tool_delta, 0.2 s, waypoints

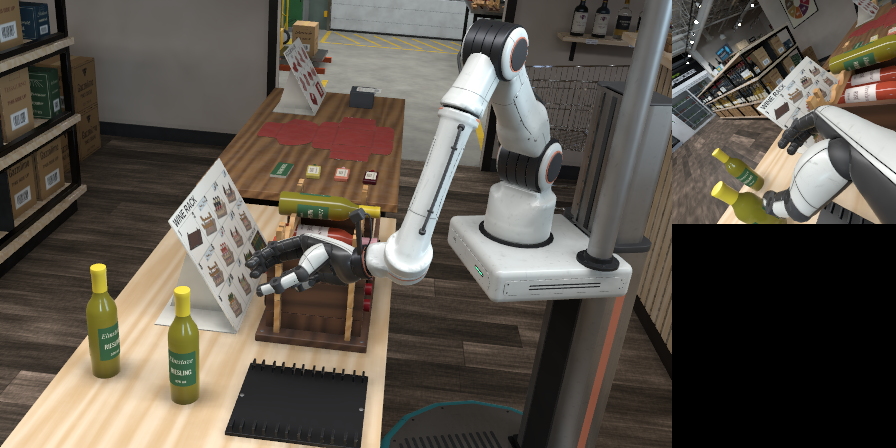R -102 667 1213, -88 40 -27, -26 6 96, 76, tips 21 18 176, 34 115 178, 9 115 178, -14 57 93, -30 55 85. Base. Camera 897, 3 41 91, 100 -6 0

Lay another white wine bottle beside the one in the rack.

R473498544514503488501t500500500i500500500m500500500r500500500l500500500 B500500500
